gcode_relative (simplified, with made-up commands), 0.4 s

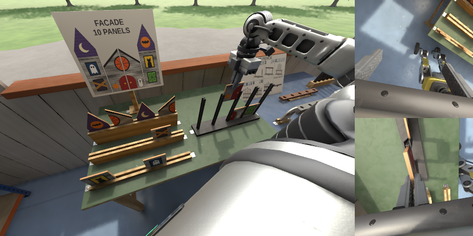R 321 -518 273, 0 0 -100, -95 32 0, 5. L 400 331 559, 0 0 -100, 0 -100 0, 110. Base. Head -37 47. Camera 104 -48 551, 55 -41 -73, -60 -80 0

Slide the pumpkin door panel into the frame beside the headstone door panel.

T1 G91 G1 X-0.2 Y0.0 Z-96.1 A0.0 B0.0 C0.0 S0.0
